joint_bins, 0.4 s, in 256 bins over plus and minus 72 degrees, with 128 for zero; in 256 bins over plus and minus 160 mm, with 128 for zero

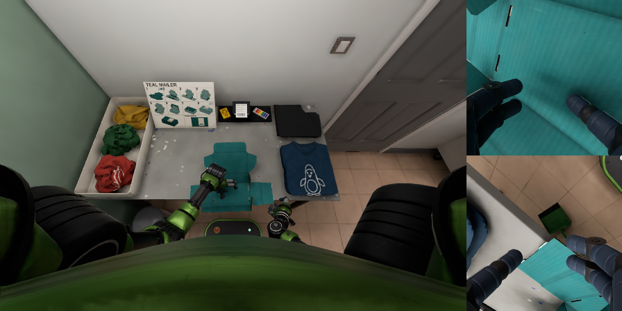R joints -50 -38 91 -71 -68 -41, 258 -238 51, 45 -3 -89, -65 68 -35, 44, tips 0 -31 145, 12 30 146, -12 30 146. L joints -27 -6 78 -2 -83 -48, 348 18 35, 4 -52 -85, -29 81 -51, 45, tips 0 32 146, 12 -30 147, -12 -30 147. Torso joints 838. Base. Head 0 65. Camera 91 -1 1022, 43 0 -90, 0 -100 0

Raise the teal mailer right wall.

121 132 115 119 128 136 82 128 131 127 128 125 127 128 125 127 128 128 128 128 128 128 132 128 128 128 128 128 128 128 128 128 128 128 128 128 128 128
